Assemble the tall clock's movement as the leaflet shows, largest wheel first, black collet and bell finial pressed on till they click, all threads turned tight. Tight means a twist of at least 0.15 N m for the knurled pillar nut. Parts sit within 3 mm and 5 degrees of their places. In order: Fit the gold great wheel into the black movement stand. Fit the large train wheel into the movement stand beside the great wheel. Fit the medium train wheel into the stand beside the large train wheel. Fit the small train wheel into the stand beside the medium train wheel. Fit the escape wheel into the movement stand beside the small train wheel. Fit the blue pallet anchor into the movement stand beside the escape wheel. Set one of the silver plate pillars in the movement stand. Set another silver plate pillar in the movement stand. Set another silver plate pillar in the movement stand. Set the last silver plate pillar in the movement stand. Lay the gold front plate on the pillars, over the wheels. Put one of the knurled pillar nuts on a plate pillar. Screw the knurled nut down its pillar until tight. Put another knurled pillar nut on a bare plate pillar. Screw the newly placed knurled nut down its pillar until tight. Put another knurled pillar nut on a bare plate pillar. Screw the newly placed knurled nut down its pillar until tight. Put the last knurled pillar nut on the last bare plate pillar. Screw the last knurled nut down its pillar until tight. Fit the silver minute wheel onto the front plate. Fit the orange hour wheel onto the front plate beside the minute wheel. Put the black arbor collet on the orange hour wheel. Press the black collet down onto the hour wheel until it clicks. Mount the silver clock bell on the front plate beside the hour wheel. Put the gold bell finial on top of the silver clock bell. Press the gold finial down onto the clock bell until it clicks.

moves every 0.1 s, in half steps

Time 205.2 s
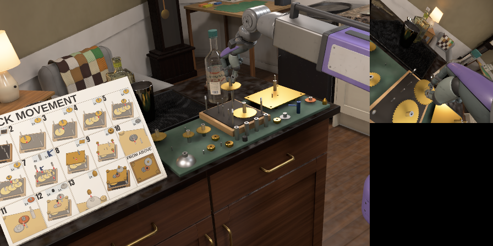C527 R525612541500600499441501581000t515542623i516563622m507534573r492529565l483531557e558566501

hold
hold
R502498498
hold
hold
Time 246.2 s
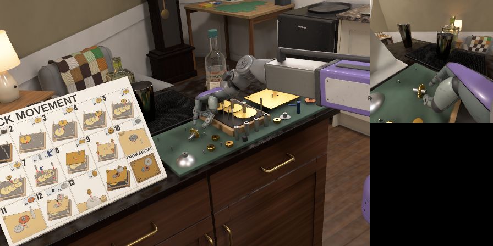C527 R495638518461580454424500566009t515528622i515567623m506536587r492531578l482532570e553598504

R492520489500496500500
R493518491
R495512493500498502500
R499506494
hold
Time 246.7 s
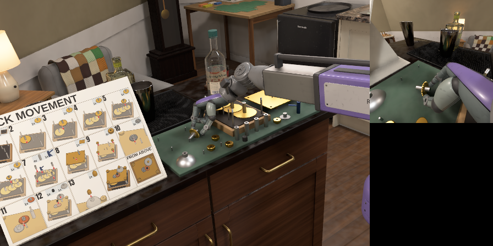C527 R493642516461580453423500564009t515528622i515567623m506536587r492531578l482532570e551602503

R500500498
hold
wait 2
Rt500503500i500496499
Rt500505500i501494499
Ri500497499
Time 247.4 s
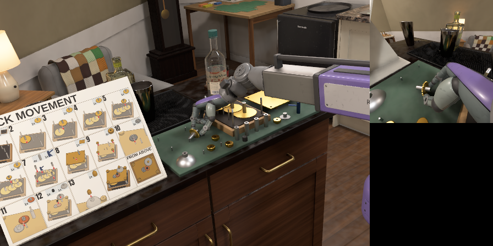C527 R493643515461580453423500564005t515530622i516563622m506536587r492531578l482532570e551602503

Rt500504500i500501500
Rt500504500i500503501
Rt500504500i500503501
Rt500504500i499507501
Rt500504500
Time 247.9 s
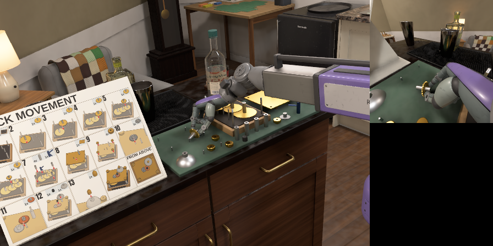C527 R493643515461580453423500564000t515537622i515567623m506536587r492531578l482532570e551602503

Rt500504500
Rt500504500i500501500
Rt500504500
Rt500504500
R502498498t500501499i500496500
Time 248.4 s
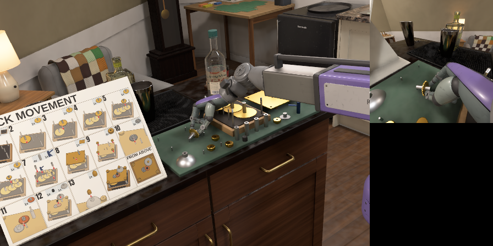C527 R493643515461580453423500564000t515540623i515570623m506537587r492531578l482532570e551602503

Rt501504498i501493499m500498496r500499497l501500498
Rr500499496l501499497
Rm500498496r500499496l501499496
Rt500505498i500496500m501498496r500499496l501499497
Ri500497500m501498496r500499496l501500497
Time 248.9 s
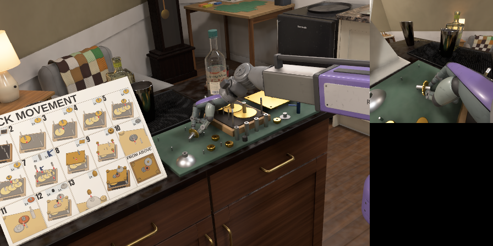C527 R493643515461580453423500564000t515541621i516564623m506536584r492530573l483531565e551602503

Rm500498496r500499496l501500497
Rt500504499m500498496r500499496
Rm500498496r500500497
Rt500505499m500498496l500500501
Rm500499496
hold
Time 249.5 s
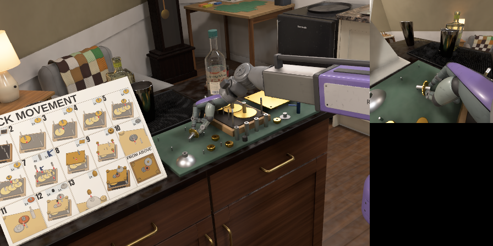C527 R493643515461580453423500564000t515541622i516564622m506535581r492530570l482531563e551602503

R504496501
R504494503
R506490503
R506488503502500498500
R504486501505500497500
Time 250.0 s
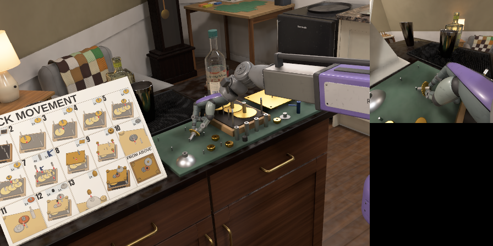C527 R494641516462580454423500564000t515541622i516564622m506535580r492530570l482531563e551601504

R500486498509500493500
R499486496514500490500
R499486494518500487500
R499484494519500485500
R499484494521500483500
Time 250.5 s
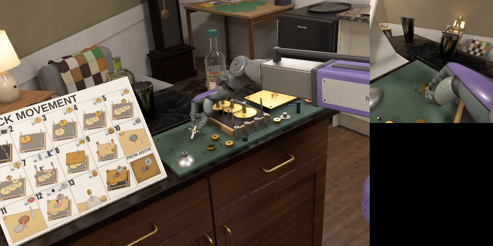C527 R493639516469588464423499564000t515541622i516564622m506535580r492530570l482531563e548595499

R499486494523500482500
R497486493525498482500
R499486494526498480500
R497488491528500478500
R497488491530500479500
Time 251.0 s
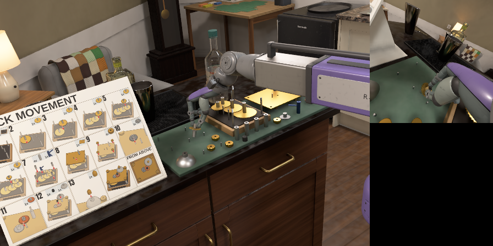C527 R493636515485598484423499563000t515541622i516564622m506535580r492530570l482531563e542588490

R497486491530500479500
R497488493530500477500
R497490493530500477500
R495490491530500477500
R497490491530500479500
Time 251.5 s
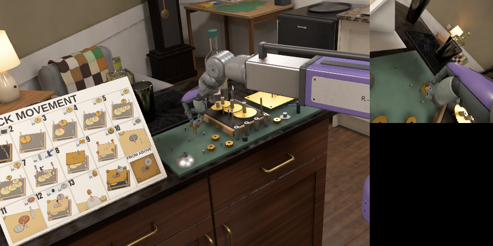C527 R493634515505599510422498563000t515541622i516564622m506535580r492530570l482531563e533585479

R497492493530500479500
R497494493528500478500t500507498i500496499m501499498
R497494493528500478500t500506498
R497494493528500480500t500505498
R497496493525500482500
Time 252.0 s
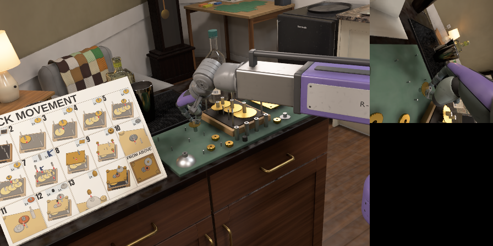C527 R492633514523592533422497562000t516541622i515564622m507535580r492530570l482531563e526586468

R499498494523500482500
R501498494519500483500
R499498494519500485500
R499498496516500488500
R499498496514500490500
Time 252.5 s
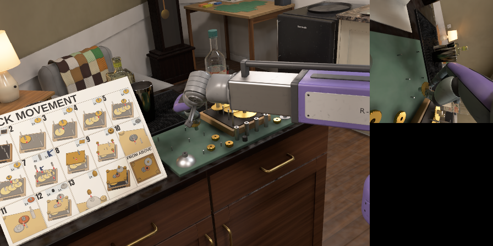C527 R492632513535581548421497562000t516541622i515564622m507535580r492530570l482531563e520590462

hold
hold
hold
hold
hold
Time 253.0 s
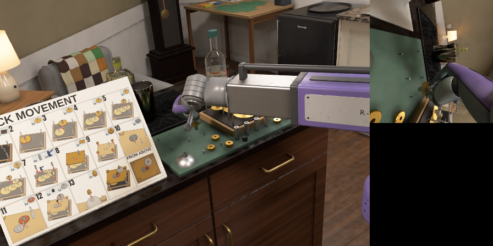C527 R492632513537578551421497562000t516541622i515564622m507535580r492530570l482531563e519591460

R502500500
hold
hold
hold
R508476503
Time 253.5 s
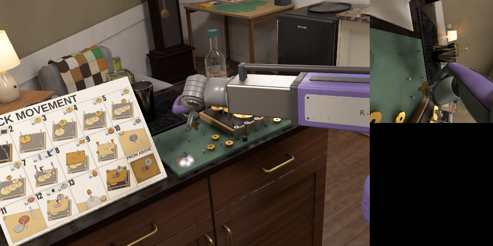C527 R492632513537578551421497562000t516541622i515564622m507535580r492530570l482531563e519591460

R515454509498500502500t498505498
R533438524493500505500
R552436539489502508500
R570448554480504513500
R581468562473504518500
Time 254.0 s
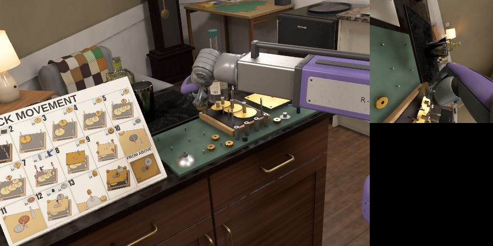C527 R501620520533584544422498563000t515541622i515564622m507535579r492530570l482531563e529578469

R581484562472504520500t500507498
R570492554475504518500i501495499m500499497l501500500
R550498539484504512500t500508497i501494499r500500497l501500499
R533500524493502505500t499509497i501493499m500499496r500500496l501500498
R518502511m500499496l501500497
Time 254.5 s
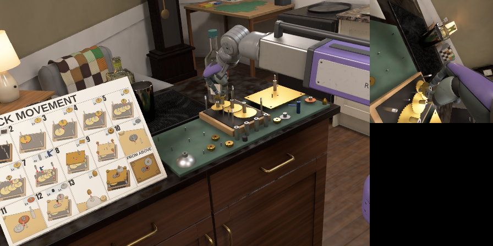C527 R515619532523594527424500565000t515542622i516564622m507535578r492530568l483531561e545573485

R511500506500500500500t500506498i501495499r499500497l501500499
R508500503t500505498i501497499m500498498r499500499l501500501
Rm500499500r499500501l501500503
Rr500500502
Rm500500501l501501503
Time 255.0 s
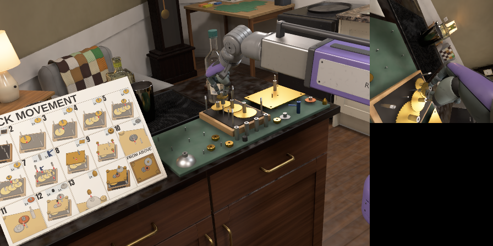C527 R517619533523594527424500565000t514541622i516564623m506534577r492529569l483530561e546574486

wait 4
R502496498
hold
hold
hold
R504498499497500506500
R504498499494500511500t501506498
R506498499494500511500
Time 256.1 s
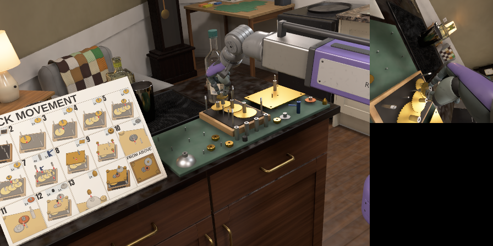C527 R517619533520595525424499565000t515541622i516564623m506534577r492530570l483531563e547574486

R504498499496500510500
R504498499497500506500
hold
R502498500500500502500
hold
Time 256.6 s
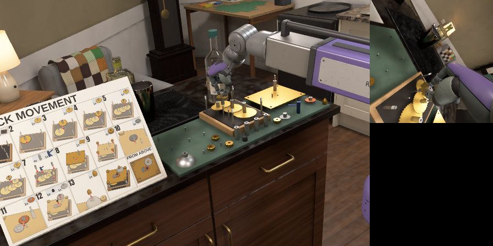C527 R517620533515596523424497565000t515541622i516564623m506534577r492530570l483531563e549574487

hold
hold
hold
R502498500498500500500
R502500500496500501500
R502506500
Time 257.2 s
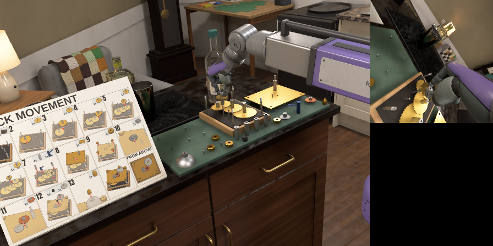C527 R517620533515597521424497565000t515541622i516564623m506534577r492530570l483531563e549574488

R504510501
R502510498
R502506498
R502504498
hold
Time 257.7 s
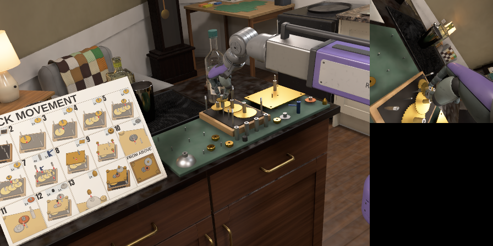C527 R517622533515597521424497565000t515541622i516564623m506534577r492530570l483531563e549576488

hold
hold
hold
R502516498
R502532498
R502542498
